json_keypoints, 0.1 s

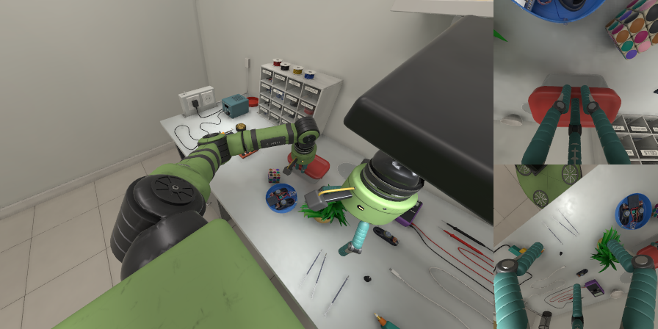R 345 55 247, 0 0 -100, 0 100 0, 102. L 560 287 78, 30 4 -95, -55 82 -14, 19. Camera 99 63 583, 42 54 -73, 79 -61 0
{"right": {"points": [344.9, 54.8, 366.6, 345.0, -6.0, 246.5, 345.0, 115.9, 246.6]}, "left": {"points": [523.9, 282.1, 192.3, 549.1, 302.6, 75.2, 570.5, 270.7, 80.6]}}

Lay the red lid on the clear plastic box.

{"right": {"points": [345.1, 54.8, 366.5, 345.2, -6.1, 246.4, 345.2, 115.9, 246.5]}, "left": {"points": [540.8, 283.2, 195.7, 558.1, 295.0, 77.1, 569.4, 278.6, 78.8]}}
